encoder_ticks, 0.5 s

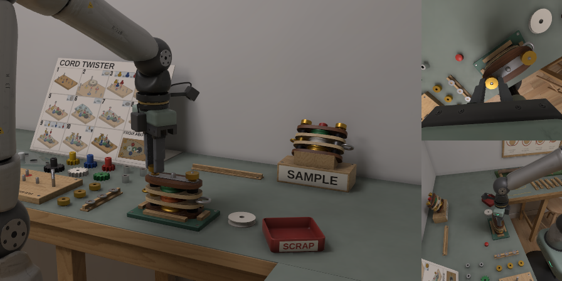R joints 5 0 -7 119 0 61 -162, 400 -79 107, 0 0 -100, -51 -86 0, 26. Torso joints 361. Camera -512 -651 435, 87 42 -25, 44 -90 1
2104,2043,1963,3406,2047,2742,209,26,361

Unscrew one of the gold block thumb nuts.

2105,2043,1964,3406,2047,2742,209,41,361
